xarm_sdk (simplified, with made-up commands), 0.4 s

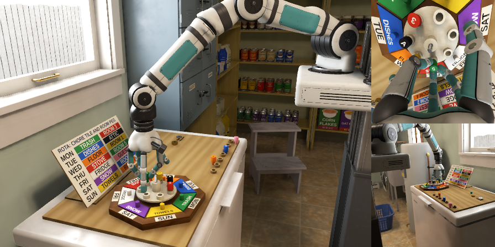R 585 398 88, 0 0 -100, 100 4 0, 15, tips 0 -14 147, 90 -29 145, 9 13 146, -9 13 146, -97 -32 142. Base. Camera 162 1226 568, 31 -89 -32, -94 -33 -1
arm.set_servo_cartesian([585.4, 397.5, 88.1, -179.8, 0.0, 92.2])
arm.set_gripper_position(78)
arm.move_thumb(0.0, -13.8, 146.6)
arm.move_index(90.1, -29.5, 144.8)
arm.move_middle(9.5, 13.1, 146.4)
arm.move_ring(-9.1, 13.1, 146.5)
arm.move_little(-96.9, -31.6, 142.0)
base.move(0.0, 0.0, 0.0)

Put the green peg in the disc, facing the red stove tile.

arm.set_servo_cartesian([585.0, 396.6, 79.6, -179.8, 0.0, 92.2])
arm.set_gripper_position(2)
arm.move_thumb(0.0, -3.1, 140.8)
arm.move_index(90.0, -29.5, 144.9)
arm.move_middle(4.3, 5.6, 142.1)
arm.move_ring(-3.6, 5.0, 141.5)
arm.move_little(-100.3, -32.6, 139.8)
